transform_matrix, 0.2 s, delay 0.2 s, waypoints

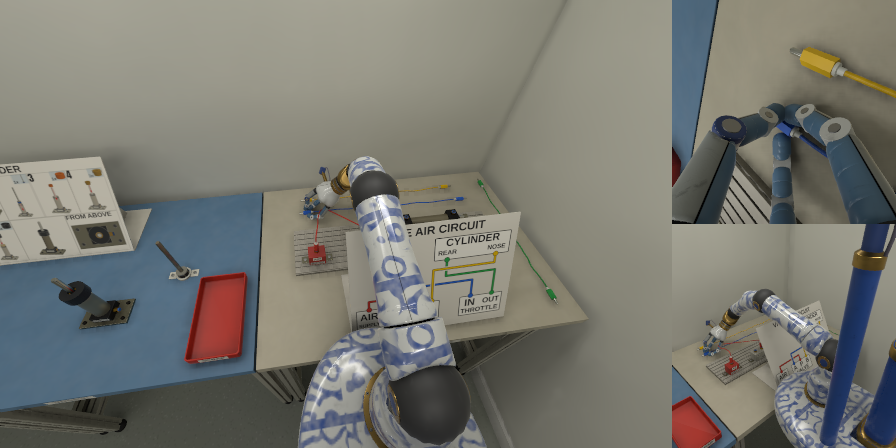R 700 142 19, 15 67 -73, -15 -71 -68, 10, tips 0 -7 148, 5 5 149, -23 11 145. Base. Head -8 50. Camera 13 138 736, 64 -9 -76, -14 -99 0
matrix: 0.976 -0.151 0.154 0.700 -0.216 -0.714 0.666 0.142 0.010 -0.683 -0.730 0.019; gripper: 0.010; thumb: 0.000 -0.007 0.148; index: 0.005 0.005 0.149; middle: -0.023 0.011 0.145
base: 0.000 0.000 0.000
head: -0.140 0.871

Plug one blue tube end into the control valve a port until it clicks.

matrix: 0.979 -0.144 0.145 0.704 -0.204 -0.719 0.664 0.149 0.009 -0.680 -0.733 0.014; gripper: 0.000; thumb: 0.000 0.002 0.144; index: -0.004 -0.002 0.143; middle: -0.019 0.011 0.145
base: 0.000 0.000 -0.001
head: -0.140 0.870
